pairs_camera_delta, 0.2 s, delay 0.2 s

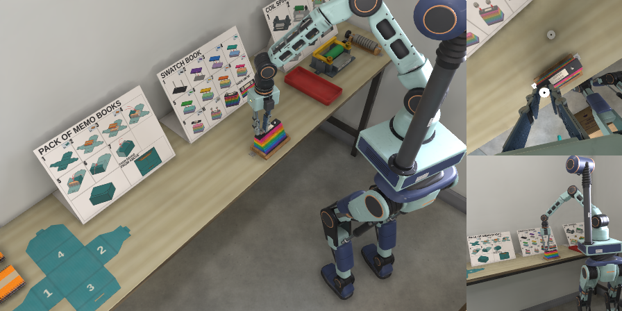R 102 -102 1639, 0 66 75, 89 -34 30, 23. Base. Camera 1292, -1 -65 -76

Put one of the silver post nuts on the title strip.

position x=+2 y=-2 z=+10 rotation rx=+0.1 ry=+0.0 rz=+0.0 grip=-12 | base forward=+0 left=+0 turn_left=+0.0
